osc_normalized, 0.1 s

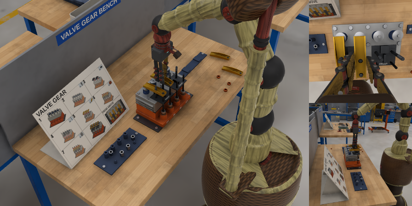R 519 -2 231, 0 0 -100, 15 -99 0, 26. Base. Camera -424 941 1451, 50 -47 -72, -70 -71 -2

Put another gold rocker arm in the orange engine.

[-0.001, -0.001, -0.016, 0.000, 0.000, 0.000, 0.73, 0.000, 0.000, 0.000]
